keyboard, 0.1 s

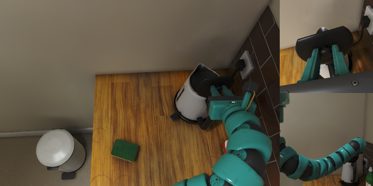R 232 593 302, -1 55 84, 100 0 1, 23. Camera 889, -1 90 44, 100 1 0

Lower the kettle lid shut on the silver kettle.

> a1 f1 w10 k1 x4
